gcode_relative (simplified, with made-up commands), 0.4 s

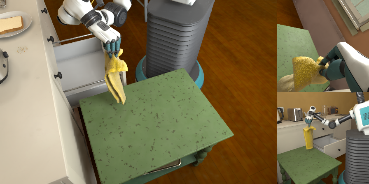R 625 -56 850, 14 19 -97, -5 98 19, 0, tips 7 35 124, 17 49 125, 6 45 63, -10 43 56, -22 42 51. Camera 1096 311 1383, -53 -29 -80, -48 88 0

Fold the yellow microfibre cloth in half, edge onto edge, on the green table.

G4 P0
